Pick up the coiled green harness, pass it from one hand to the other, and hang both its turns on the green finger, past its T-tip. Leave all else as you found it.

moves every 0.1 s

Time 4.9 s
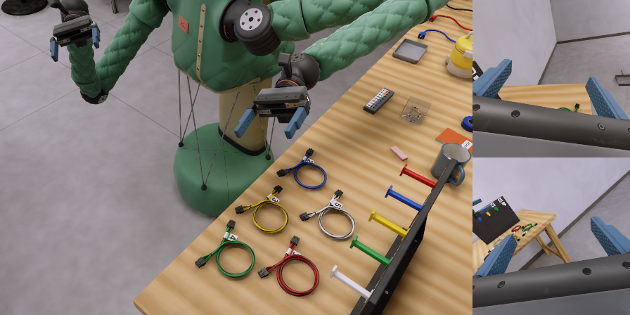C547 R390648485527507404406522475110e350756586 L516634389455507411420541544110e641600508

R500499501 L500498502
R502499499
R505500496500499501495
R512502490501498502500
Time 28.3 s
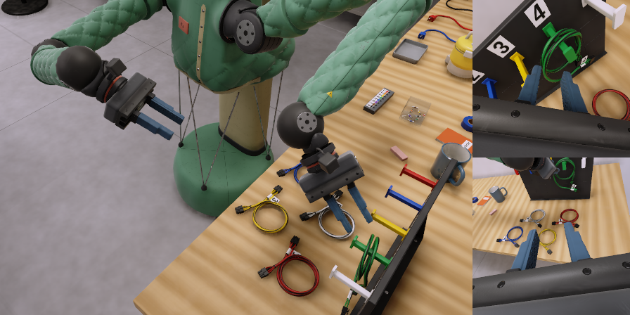C547 R473632391585542469465501406038e364663504 L561653351553559438419557485031e608571475

L474477528
L471476531500500500508
L471476531e498498500
L474479528e509514493
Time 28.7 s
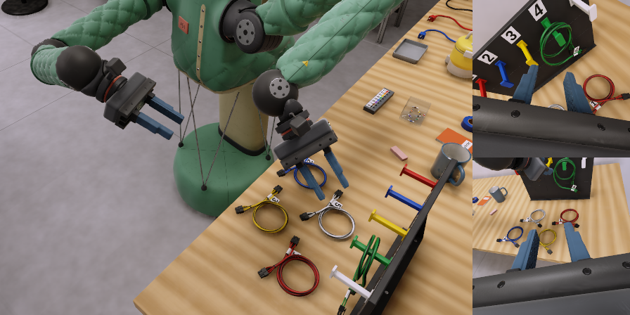C547 R473632392585541469465500406038e364663504 L549644364553558438419557485039e606566479

L483485520e509515490
L490491512e501507491
L495494506
hold
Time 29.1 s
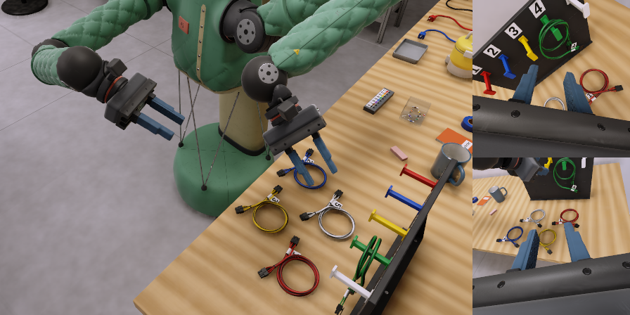C547 R473633391585542469465501406038e364663504 L545641368553559438419557485039e609569479

L499497502
hold
hold
hold
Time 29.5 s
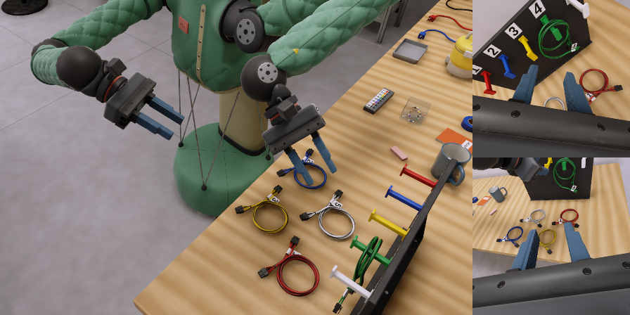C547 R473632391585542469465500406038e364663504 L545641368553559439419557485039e609569479

hold
hold
hold
hold
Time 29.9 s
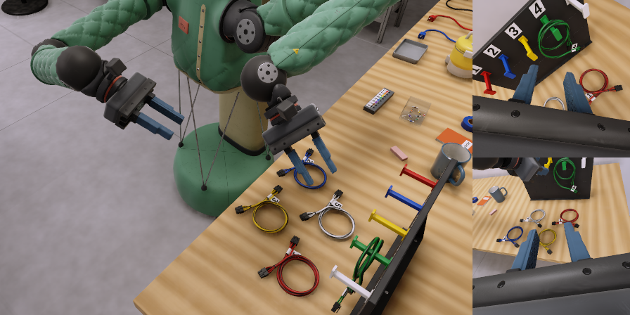C547 R473632391585542469465500406038e364663504 L545641368553559439419557485039e609569479

hold
hold
hold
hold
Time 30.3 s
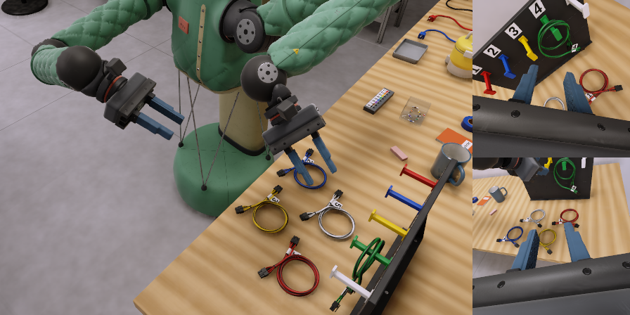C547 R473632391585542469465500406038e364663504 L545641368553559439419557485039e609569479

hold
hold
hold
hold
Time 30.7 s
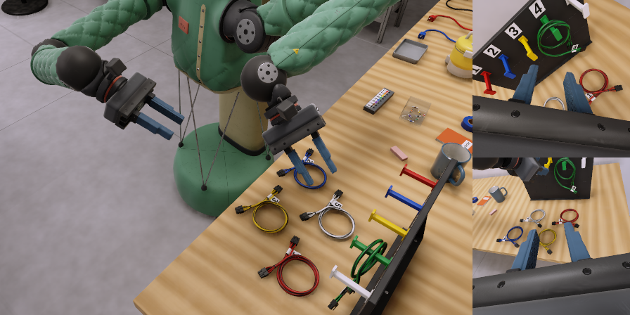C547 R473632391585542469465500406038e364663504 L545641368553559439419557485039e609569479

hold
hold
hold
hold
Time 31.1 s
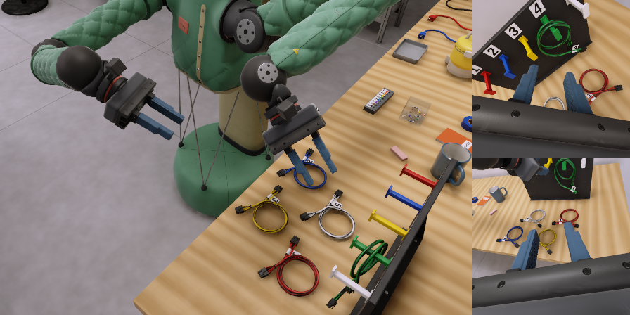C547 R473632391585542469465500406038e364663504 L545641368553559439419557485039e609569479

hold
hold
hold
hold
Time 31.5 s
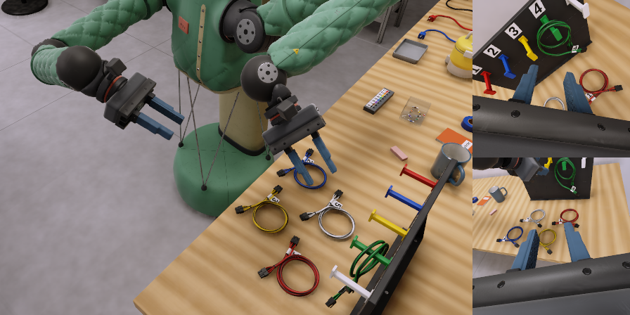C547 R473632391585542469465500406038e364663504 L545641368553559439419557485039e609569479

hold
hold
hold
hold
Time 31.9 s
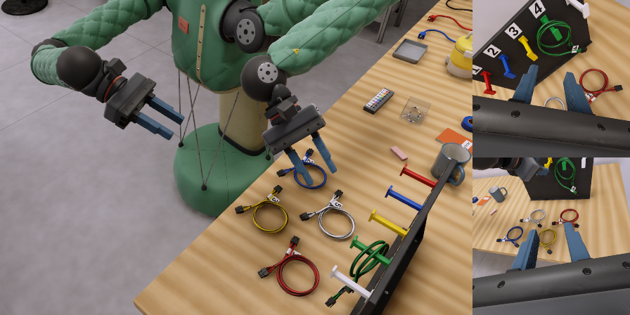C547 R473632391585542469465500406038e364663504 L545641368553559439419557485039e609569479

done
